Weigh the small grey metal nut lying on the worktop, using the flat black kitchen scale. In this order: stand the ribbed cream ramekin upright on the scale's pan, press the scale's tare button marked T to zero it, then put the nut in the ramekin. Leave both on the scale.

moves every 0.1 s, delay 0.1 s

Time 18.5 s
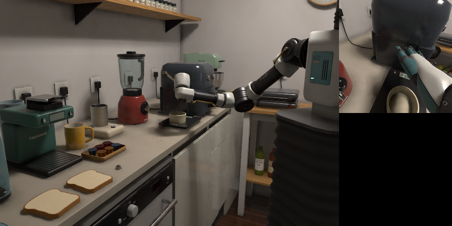C513 R505575621468586540550479584037t556604575i527644596m509667580r477659574l460623585e583562575

R491498498503514492500i500500501m496494512r505488521
R493499501502514492500m497490519
R495498502502513493500m499491516r501496505
R497498504502512494500m500494510
R499498503502510496500m500494508
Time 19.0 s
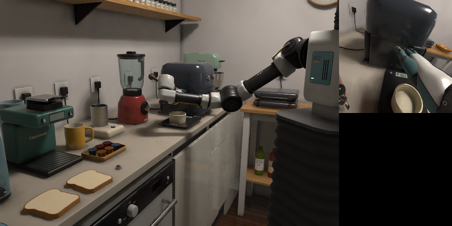C513 R501575621488587548563470571033t556604575i527644597m505660593r482645597l460623585e568556563

R501498503501507497500m500495507
R501498501500504498500
R501498500500503498500
hold
Rm500500499
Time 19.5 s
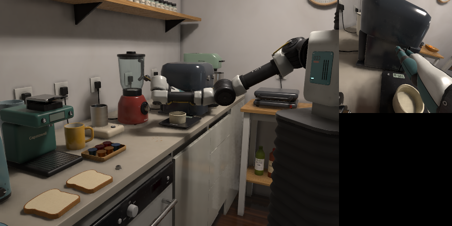C513 R501575622499587550569465563030t556604575i527644597m505654602r482645598l460623585e560548558

hold
Rm500500499
hold
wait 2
R503497500
hold
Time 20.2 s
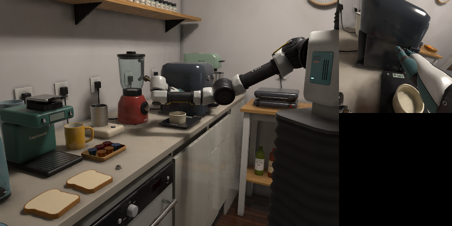C513 R501575622499587550569465563030t556604575i527644597m505653601r482645598l460623585e560548558

hold
R502498500
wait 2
Ri499497503m500499501l500501498
Rt502492506i494479519m499486512r500494506l499501499
Rt498480512i490448530m499433523r502458523l501484513
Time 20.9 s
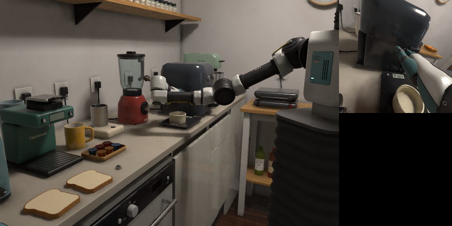C513 R501575622499587550569465563029t556604575i526642599m505653602r482644598l460624585e560548559

Rt488466513i491419525m501399494r505413509l509441518
Rt475457504i496431511m502411459r507406466l517418490
Rt472460495m506456452r506440446l515435462
Rt479472495m503491477l511474460
Rt489488497i500494498m500498493l504496481
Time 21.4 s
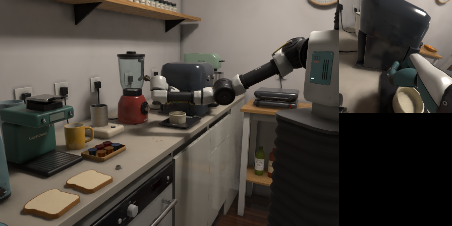C513 R501575622499587550569465563000t530554584i516556627m506544579r490541573l477539572e560548559

Rt494497497i500496499m500500497l501499494
R505501504t497498498i501494498l500500497
R510506513
R516512522499500500500t499498499
R520515528498500500500i500499500
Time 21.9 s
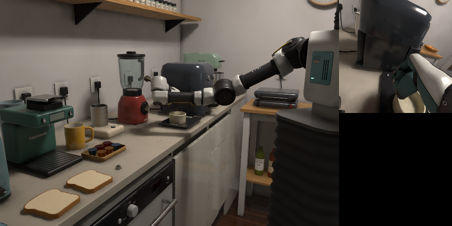C513 R503577625499587550569465563000t521545581i517548624m506544575r490541566l478539560e563550562

R521517529498500500500
R518519526498500501500
R514520519
R510521513
R507520507
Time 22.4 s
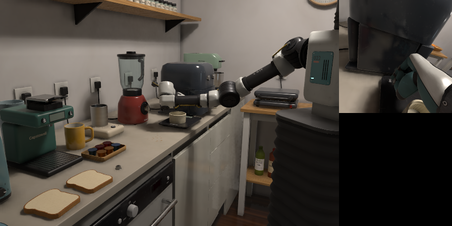C513 R511586637499588547570467564000t521544580i517548625m506544575r490541566l478539560e569553569

R505517504
R503513502500500500500
R503511500
R502507498
R502506498
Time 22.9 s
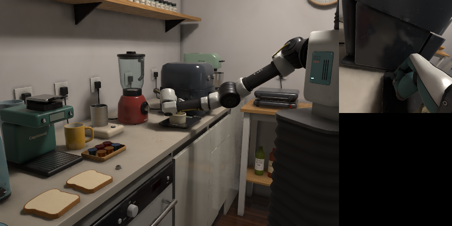C513 R512594640499588548570467563000t521544580i517548625m506544575r490541566l478539560e569554568

R502501498
R501492497
R500480495
R497468491
R494464485
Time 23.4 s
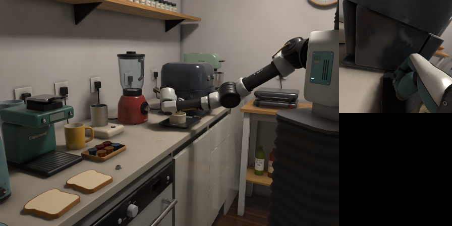C513 R512590639499588547570467564000t521544580i517548625m506544575r490541566l478539560e569554569

R489468478
R485473472
R483478470
R484480472
R488484477
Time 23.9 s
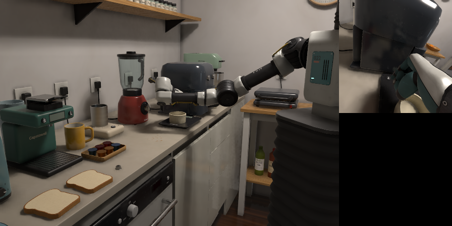C513 R504577627499588547570467564000t521544580i517548625m506544575r490541566l478539560e563550562

R493488484
R498493492
hold
hold
hold
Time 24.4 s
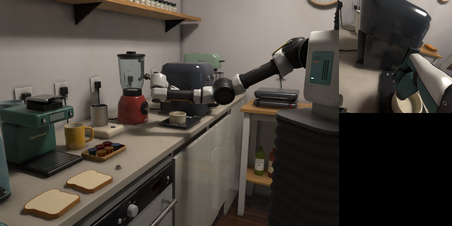C513 R501574622499588547570467564000t521544580i517548625m506544575r490541566l478539560e560548559

Rt500500507i499507502
Rt498494525i497525504
Rt496472541i497544502l501500500
Rt495449536i499545499
Rt496453519i500535496
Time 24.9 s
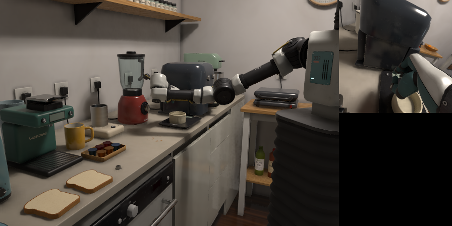C513 R501574622499588547570467564029t517521621i514584628m506544575r490541566l478539560e560548559

Rt498468502i501521495
Rt499487497
hold
hold
hold
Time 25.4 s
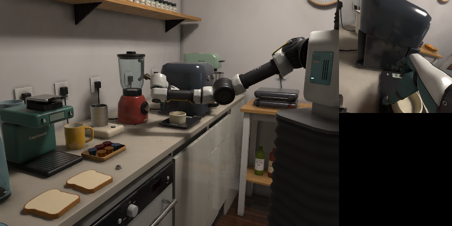C513 R501574622499588547570467564069t515488623i515601625m506544575r490541566l478539560e560548559

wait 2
R499498487499497501500t500514501i499493500
R496499473498493502500t500518501i499489500
R493501458498489503500t500516501i500490500
R491500450498487504500t500514500i500490499
R490501445497487504500t500514500i500488500
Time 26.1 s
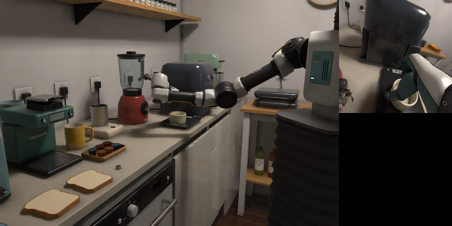C513 R498574611492589544563470571047t515505624i515591625m506544575r490541566l478539560e564555555

R489501444496486504500t500513500i500488500
R488502444496486504500t500511500i500487500
R488501445497485504500t500499500i500498500
R489501445497486504500t501506499i501492499m500500498r500500498l501500498
R489501444497486504500t500501500i500496500m500499500r500499500l501500500
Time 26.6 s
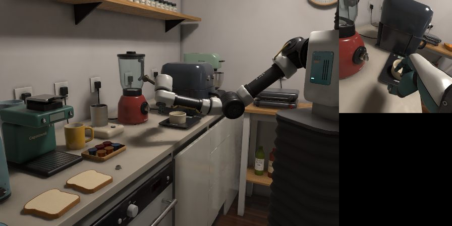C513 R490576583476590536546478586026t515519624i515576625m506544575r490541566l478539560e567563541

R489501444496485505500t500503500
R489501445496485504500i500499500r500500501
R489501446497486504500t501510498i501490498m500500498r500501498l500501498
R488501446497486504500t500502500i500497500m500501500r500501500l500501500
R488501445496486505500t501508499i501492499m500501498r500500498l500500498
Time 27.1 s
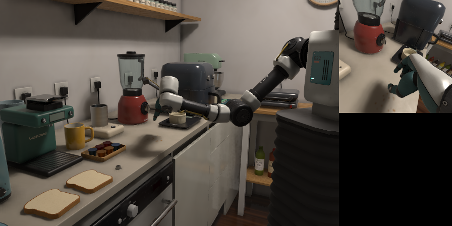C513 R483577556462590523525486596014t516526623i516567624m506543573r490541565l479539559e570566525

R488501445496485505500t499496501i499505501m500500501r500500501l500500501
R488501445496485505500
R489502445497485504500
R489501445497486504500r500500501
R488502445497486505500
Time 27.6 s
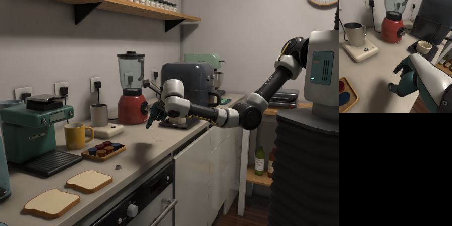C513 R476578531453588509503492600018t515524624i515570625m507543574r490541566l479539559e573565513

R487501445496486505500
R488502446496485504500
R488501446496485504500
R488502445496485505500
R488502446496486505500
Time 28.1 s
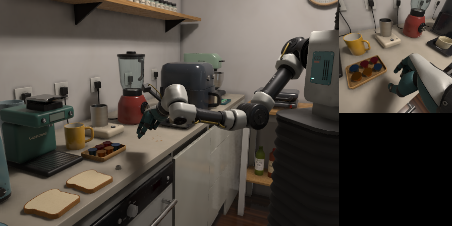C513 R468580501446584489477497597019t515523624i515571625m507543574r490540566l479539559e575561499

R488504448497486505500
R487511454497486504500
R487519463497487504500
R489523477497490503500
R493521489498493502500
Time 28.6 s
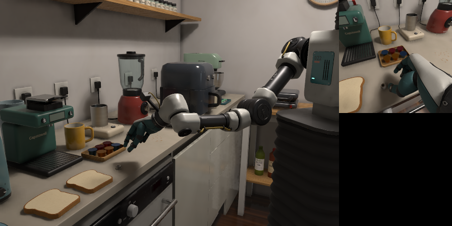C513 R460586477445579473455500590019t515523624i515571625m507543574r490540566l479539559e573556495

R496512498
R500504500
hold
hold
R497506498500500501500
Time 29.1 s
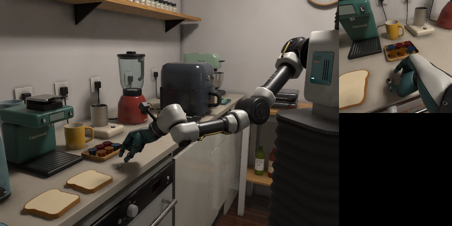C513 R458591476445578469452500587019t515523624i515571625m507543574r490540566l479539559e573556496

R493514496
R491516496
R493512496
R496507497
R499505497
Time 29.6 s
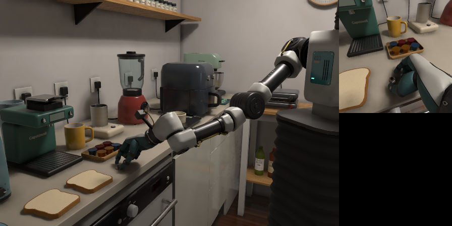C513 R455597474445577469452500588019t515523624i515571625m507543574r490540566l479539559e568551496

hold
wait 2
Rt499504500i500496500
hold
Ri500495500
Rt499504500i500495500
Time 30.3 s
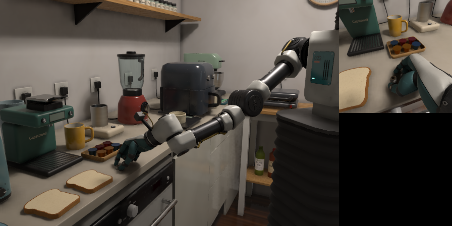C513 R454598474444577469452500587015t516525624i515569625m507543574r490540566l479539559e566549496

Rt499504500i500495500
Ri500495500
Rt499504500i500495500
Rt499504500i500494500
Rt499504500i500494500
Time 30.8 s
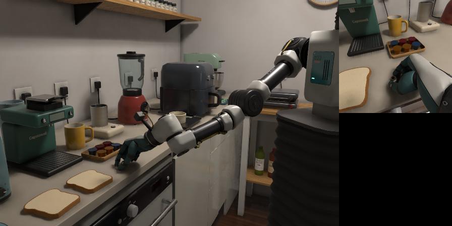C513 R454598474444577469452500587007t516530624i515562626m507543574r490540566l479539559e566549496

Rt499500500i500497500
Rt500505499i501494498r500500499
Rt500509497i501490496m500500497r500500497l500500498
R502498499t500513496i502488495l501500497
R502487500i502489496m500500497r500500497
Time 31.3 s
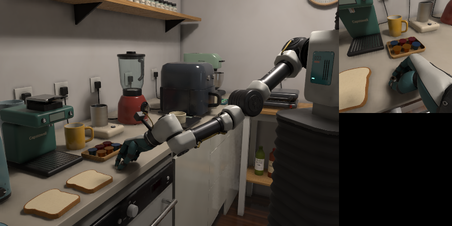C513 R454598474444577469452500587005t516531625i516559626m507543574r490540565l479539559e566549496

R502474503t500511497i502491497m500500497r500500497l501501498
R506465513501501499500t500507498i501494498m500500497r500500497l500500498
R512467525501502497500t500506499i500495499m500500497r500500497l500500498
R517475539502503496500i500494499m500500497r500501498l500500498
R520485548502503495500t501508498i501492498l500501498
